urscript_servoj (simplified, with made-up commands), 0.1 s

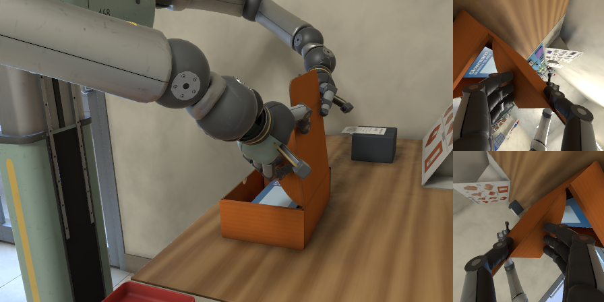R joints 71 63 -96 110 -19 24 -90, 499 -85 944, 12 90 -43, -59 -29 -76, 51, tips 0 -35 145, 23 34 147, 0 33 147, -23 33 147. L joints 75 64 -102 108 -17 28 -91, 505 109 941, 11 -89 -43, 58 -30 76, 51, tips 0 36 145, 23 -34 147, 0 -33 147, -23 -33 146. Torso joints 737. Base. Camera 662 -759 1135, -37 89 -28, 93 37 -5
right: servoj([1.2391, 1.1003, -1.6806, 1.9260, -0.3286, 0.4215, -1.5771])
right: rq_move(152)
right: set_thumb([0.000, -0.035, 0.145])
right: set_index([0.023, 0.034, 0.147])
right: set_middle([0.000, 0.033, 0.147])
right: set_ring([-0.023, 0.033, 0.147])
left: servoj([1.3153, 1.1198, -1.7751, 1.8823, -0.3048, 0.4964, -1.5900])
left: rq_move(151)
left: set_thumb([0.000, 0.036, 0.145])
left: set_index([0.023, -0.034, 0.147])
left: set_middle([0.000, -0.033, 0.147])
left: set_ring([-0.023, -0.033, 0.146])
set_torso([0.737])
set_base([0.000, 0.000, 0.0000])

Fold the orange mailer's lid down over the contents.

right: servoj([1.2257, 1.1085, -1.6853, 1.9417, -0.3034, 0.4075, -1.6226])
right: rq_move(154)
right: set_thumb([0.000, -0.035, 0.144])
right: set_index([0.023, 0.032, 0.147])
left: servoj([1.3004, 1.1316, -1.7783, 1.9028, -0.2772, 0.4755, -1.6253])
left: rq_move(156)
left: set_thumb([0.000, 0.034, 0.145])
left: set_index([0.023, -0.031, 0.147])
left: set_ring([-0.023, -0.033, 0.147])
set_base([0.000, 0.000, 0.0001])
